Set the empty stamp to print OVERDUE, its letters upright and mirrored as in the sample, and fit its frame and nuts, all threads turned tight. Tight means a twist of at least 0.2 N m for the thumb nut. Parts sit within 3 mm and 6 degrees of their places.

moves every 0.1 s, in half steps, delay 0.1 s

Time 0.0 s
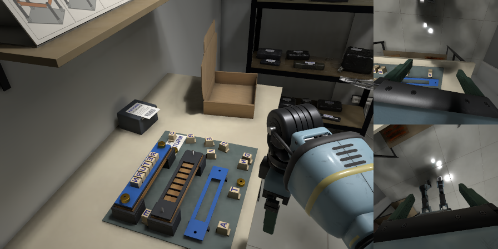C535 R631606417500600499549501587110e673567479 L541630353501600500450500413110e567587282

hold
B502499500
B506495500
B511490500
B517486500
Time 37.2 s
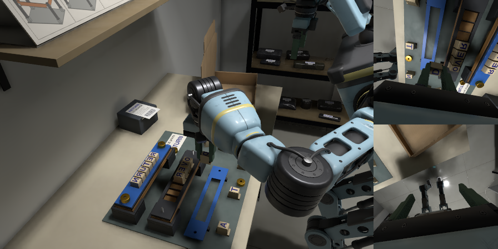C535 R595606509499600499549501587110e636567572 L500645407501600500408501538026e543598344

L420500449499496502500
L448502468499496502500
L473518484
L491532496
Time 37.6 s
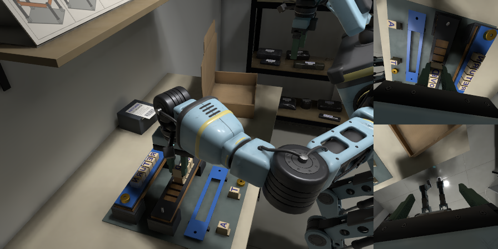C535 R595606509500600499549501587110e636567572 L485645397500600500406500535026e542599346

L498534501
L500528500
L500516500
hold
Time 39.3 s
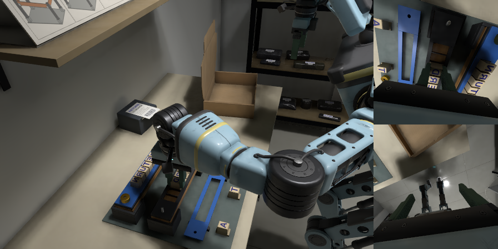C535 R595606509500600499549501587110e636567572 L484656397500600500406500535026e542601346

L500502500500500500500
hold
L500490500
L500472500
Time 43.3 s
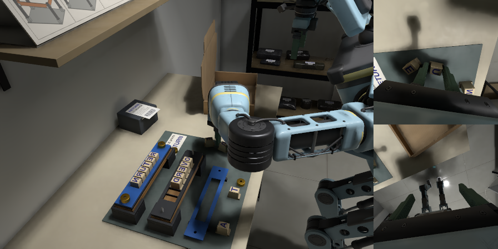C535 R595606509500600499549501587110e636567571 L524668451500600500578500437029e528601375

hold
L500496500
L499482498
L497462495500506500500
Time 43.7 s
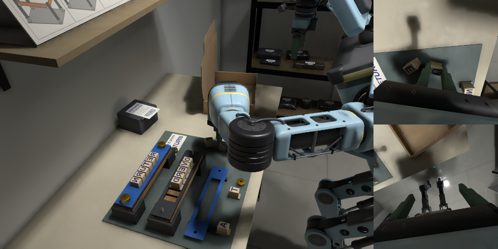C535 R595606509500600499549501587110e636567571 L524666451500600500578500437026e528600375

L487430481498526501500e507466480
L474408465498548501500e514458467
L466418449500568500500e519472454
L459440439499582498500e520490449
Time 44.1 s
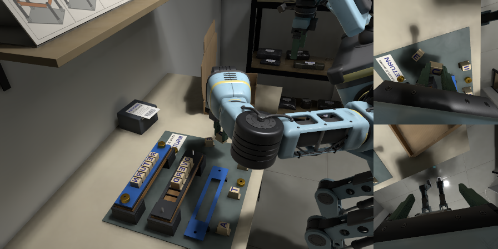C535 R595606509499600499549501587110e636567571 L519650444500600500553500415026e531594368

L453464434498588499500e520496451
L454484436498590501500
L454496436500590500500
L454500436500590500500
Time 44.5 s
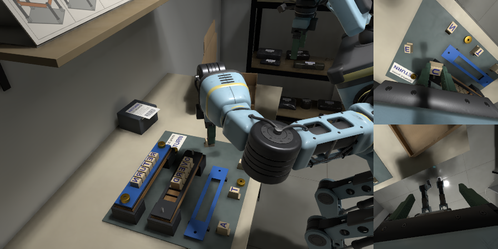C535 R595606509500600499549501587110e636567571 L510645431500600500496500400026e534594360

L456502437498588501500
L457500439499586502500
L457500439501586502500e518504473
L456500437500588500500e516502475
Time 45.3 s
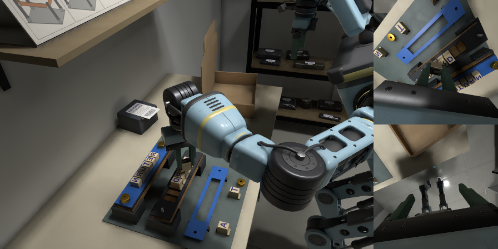C535 R595606509500600499549501587110e636567571 L489645401501600500401500487026e542598346

L457500441501584502500
L469500454498562501500
L483500476498536501500
L494512491500516500500
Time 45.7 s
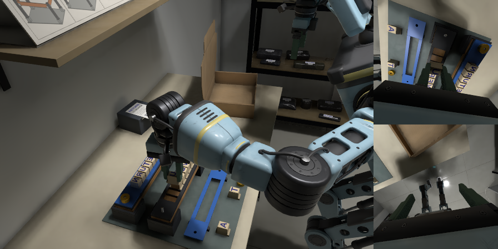C535 R595606509500600499549501587110e636567571 L482645392500600500406500533026e543599345

L498530499
L500536500
L500532500
L500518500501500502500
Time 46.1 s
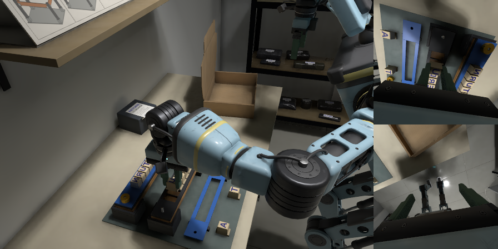C535 R595606509500600499549501587110e636567571 L482651391500600500406500535026e543601345

hold
hold
hold
L501502502
L501504502
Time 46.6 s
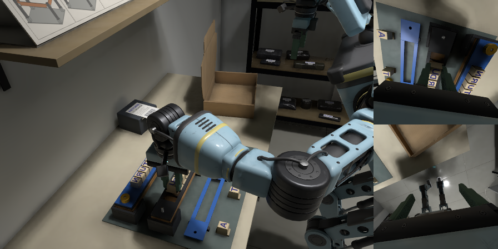C535 R595606509500600499549501587110e636567571 L482652391500600500406500535026e543601344

L501508502
L501512502
L500514500
L500514500
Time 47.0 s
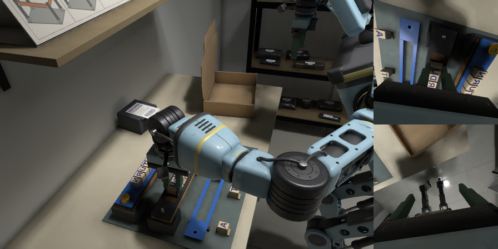C535 R595606509500600499549501587110e636567571 L482655392500600500406500535026e543602344

hold
hold
hold
L500502500499500498510
hold
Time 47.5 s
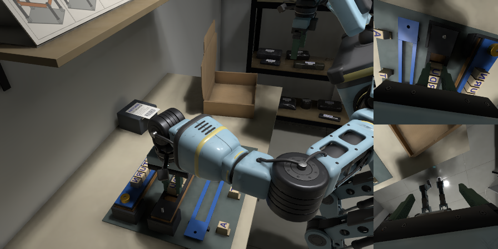C535 R595606509500600499549501587110e636567571 L482656392500600500406500535027e543602344

L500502500
hold
L500490500
L500472500
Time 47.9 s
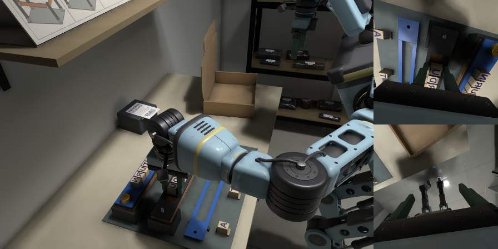C535 R595606509500600499549501587110e636567571 L482656392500600500406500535036e543602345

L500462500e499484498
L502466499
L505476511500498500504
L512492530500494500500
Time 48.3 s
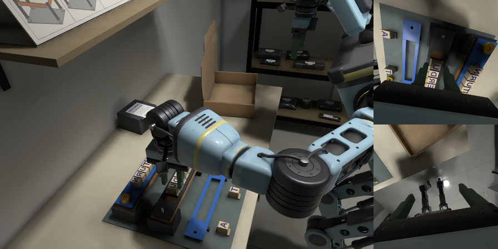C535 R595606509500600499549501587110e636567572 L483649392500600500406500535036e543599345

L524498558500490500500
L538500587500484500500
Re499500498 L548500609500478500500e473490540
L553500621500476500500e468486552
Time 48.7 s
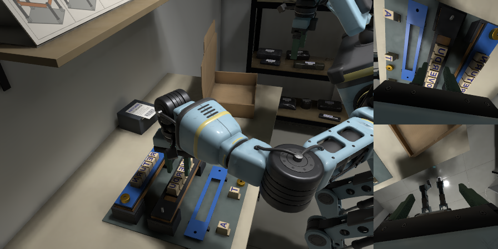C535 R595606509500600499549501587110e636567571 L489648407500600500403500525040e539598351

L554500624500474500500e465488563
L553500622500474500500e465490571
L553506622500476500500e466492582
L553514621500476500500e469494587
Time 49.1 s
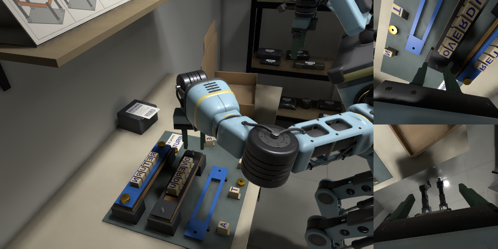C535 R595606509500600499549501587110e636567571 L501648435500600500400500506040e531596367

L550532611502478499500e475506583
L538556587502482499500e482516571
L524560558502486499500
L512544528
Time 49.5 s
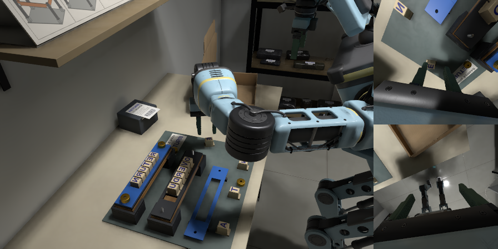C535 R595606510500600499549501587110e636567571 L510655455500600499400500492040e527597380

L504524507
L500508500500500500500
hold
hold
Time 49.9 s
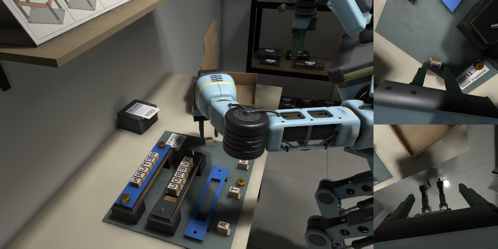C535 R595606509500600499549501587110e636567571 L511662459500600500401500489040e526600383

hold
L499506498
L501516496500498500500
L501524498
L500526500
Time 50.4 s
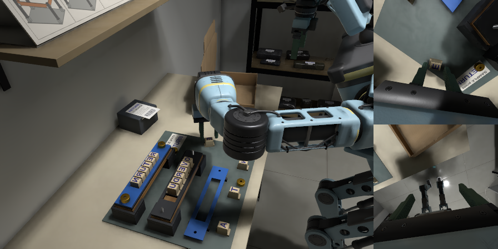C535 R595606509500600499549501587110e636567572 L512664458500600500401500488040e526601383

L498520501
L500512500
hold
L500500500500500500482
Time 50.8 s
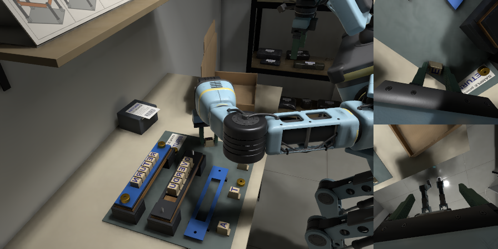C535 R595606509500600499549501587110e636567572 L512668458500600500401500488040e526603383

hold
L500500500
hold
L500496500
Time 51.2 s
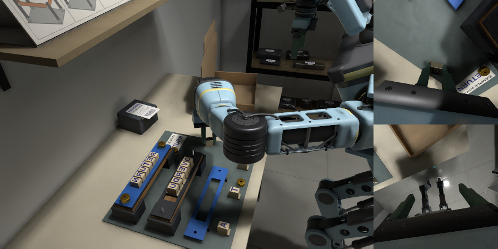C535 R595606509500600499549501587110e636567572 L512668458500600500401500488026e526603383

L499482498
L498462492500502500500
L488430472500506500500
L475408447500510500500e512458451
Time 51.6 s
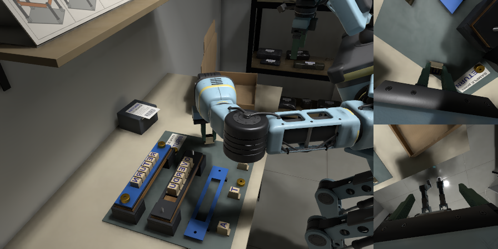C535 R595606510500600499549501587110e636567572 L510659455500600500400500490026e527600380

L463414415500516500500e521466430
L454438390500520500500e526480421
L447466379499522498500
L446490376499524498500
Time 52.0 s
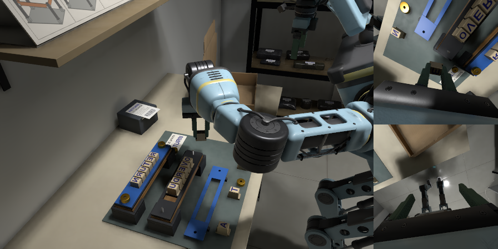C535 R595606509500600499549501587110e636567571 L500645433500600500400500505026e533595363

L447500378498524501500
L445500378499524502500
L445500378500524500500
Re500500500 L447500379500524500500e530502457
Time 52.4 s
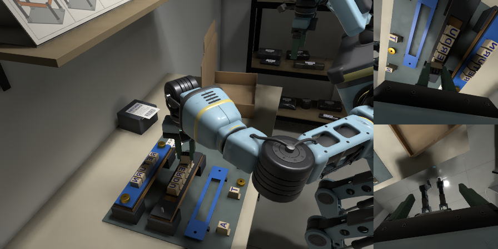C535 R595606509499600499549501587110e636567571 L489645406500600501403500523026e540598349

L453500394498520501500
L463500415499516502500
L478502448498510501500
L489502476500506500500
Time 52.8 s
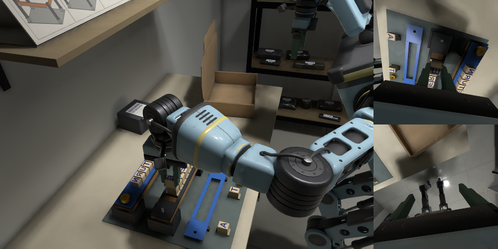C535 R595606509500600499549501587110e636567571 L481645387500600500406500534026e544599344

L495516495
L498532501
L500534500
L500528500
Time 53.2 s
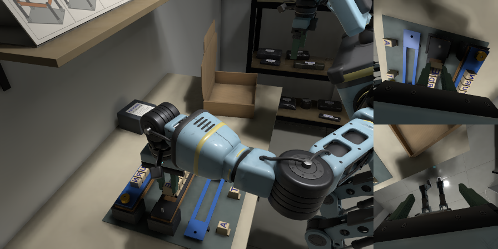C535 R595606509500600499549501587110e636567571 L480650386500600500406500535026e544600343

L501516502
hold
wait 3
L500500500
L500504500
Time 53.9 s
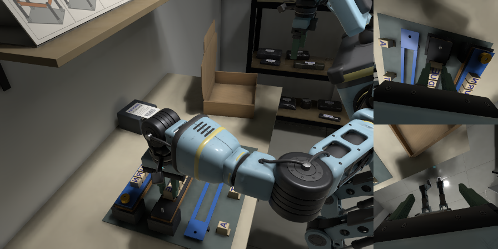C535 R595606509500600499549501587110e636567571 L480652386500600500406500535026e544601343

L500510500
L500514500
L500514500
hold
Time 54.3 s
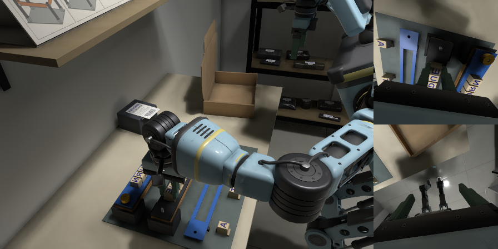C535 R595606509500600499549501587110e636567571 L480655386500600500406500535026e544601343

hold
hold
L500502500
L500506500500498500510
hold
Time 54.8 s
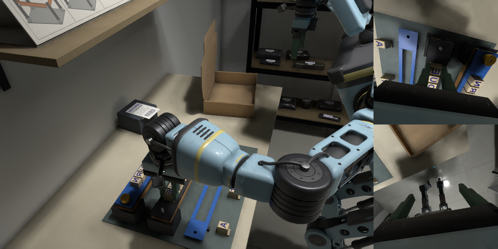C535 R595606509500600499549501587110e636567571 L480655386500600500406500535028e544602343

hold
hold
L500496500
L500482500
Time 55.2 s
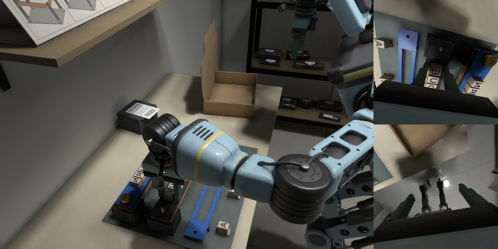C535 R595606509500600499549501587110e636567571 L480656386500600500406500535036e544602343

L504466501500500500529
L522464506
L545470513
L575484524
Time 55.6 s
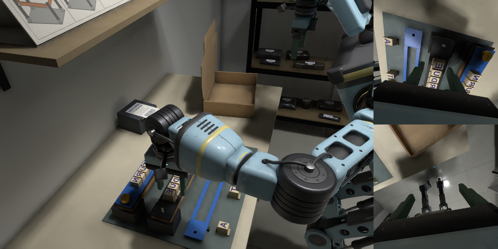C535 R595606509500600499549501587110e636567571 L485649388500600500406500535065e546601341

L595498531
L595518529500502500500
L577538525
L548562516
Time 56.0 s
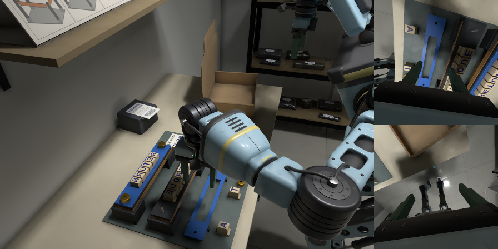C535 R595606509500600499549501587110e636567571 L504652394499600500406499535065e553602334

L520574505
L504558501
L501534502
L500514500
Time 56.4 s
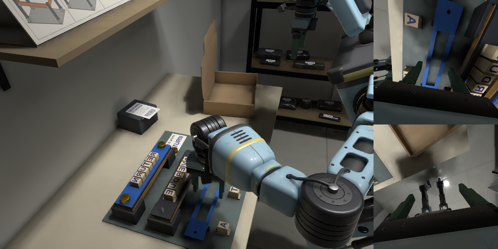C535 R595606509500600499549501587110e636567571 L507663395500600500406500535065e554604333

hold
L500500500
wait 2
L499506498
L499512498500498500500
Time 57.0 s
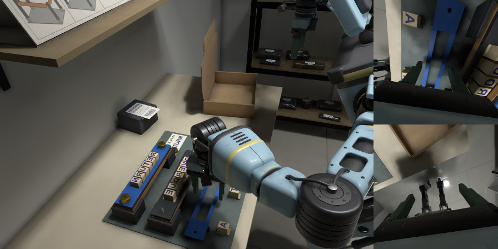C535 R595606509500600499549501587110e636567571 L507665394500600500406500535065e554605333

L499518498
L500518500
L500514500
L500510500
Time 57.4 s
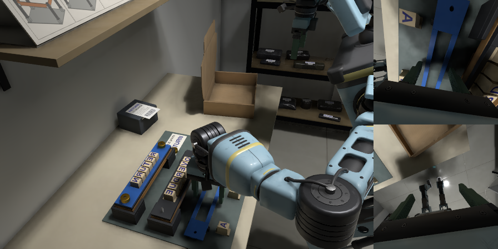C535 R595606509500600499549501587110e636567571 L507668394500600500406500534065e554605333

hold
hold
L500500500500500500479
hold
hold
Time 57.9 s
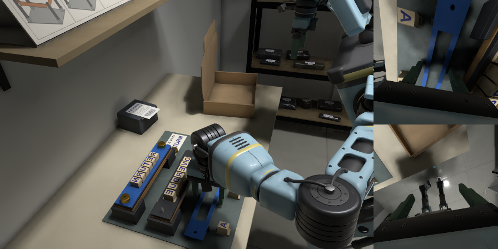C535 R595606509500600499549501587110e636567571 L507669394500600500406500535058e554605333

hold
L500496500
L500482500
L498460501
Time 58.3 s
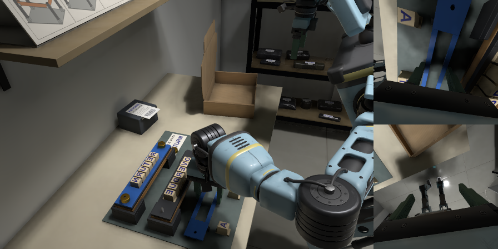C535 R595606509500600499549501587110e636567571 L507668394500600500406500535051e554605333

Re500500500 L493430504e497482503
L485410506
L465424516
L448456522
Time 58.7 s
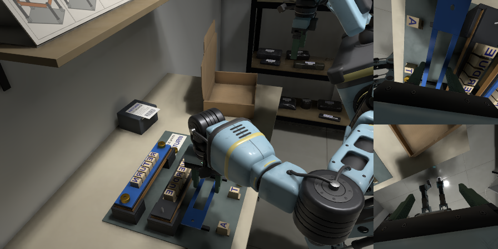C535 R595606509500600499549501587110e636567571 L504653395500600500406500535051e551602336

L434480526
L434492526
L446498523
L459500517e475490531
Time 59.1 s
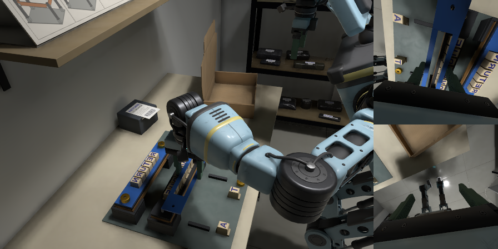C535 R595606509500600499549501587110e636567571 L491649401501600500406501535051e542600346

L475506509e488494516
L490510503e495500505
L498508501
hold
